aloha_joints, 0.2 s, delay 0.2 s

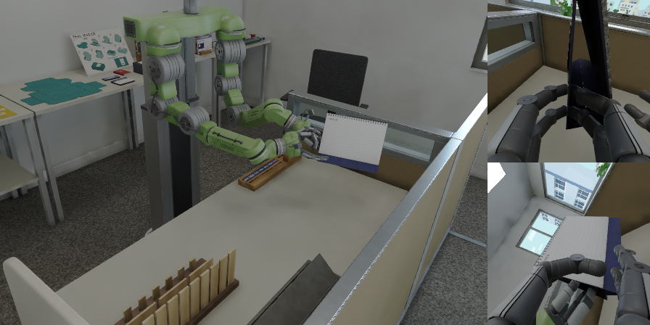R joints -1 -8 81 18 114 -64 80, 676 19 306, 56 82 10, 39 -16 -91, 29, tips 18 29 104, 18 74 147, -18 74 146, -18 -17 147. L joints -23 -7 45 83 118 81 -71, 659 115 240, 86 27 -43, 34 -94 9, 0, tips 18 5 144, 18 -6 145, -18 -7 145, -18 4 145. Torso joints 661. Base. Camera 1270 -1231 939, -53 70 -48, 78 62 4
[-0.397, -0.125, 0.787, 1.456, 2.056, 1.411, -1.239, 0.00, 0.018, 0.005, 0.144, 0.018, -0.006, 0.145, -0.018, -0.007, 0.145, -0.018, 0.004, 0.145, -0.024, -0.145, 1.413, 0.316, 1.984, -1.111, 1.391, 0.23, 0.018, 0.029, 0.104, 0.018, 0.074, 0.147, -0.018, 0.074, 0.146, -0.018, -0.017, 0.147, 0.661, 0.000, 0.000, 0.000]

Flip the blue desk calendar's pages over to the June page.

[-0.398, -0.128, 0.785, 1.460, 2.054, 1.404, -1.233, 0.00, 0.018, -0.015, 0.132, 0.018, 0.030, 0.117, -0.018, 0.029, 0.119, -0.018, -0.030, 0.123, -0.039, -0.169, 1.423, 0.333, 1.956, -1.107, 1.359, 0.23, 0.018, 0.028, 0.100, 0.018, 0.074, 0.146, -0.018, 0.074, 0.146, -0.018, -0.016, 0.147, 0.661, 0.000, 0.000, 0.000]
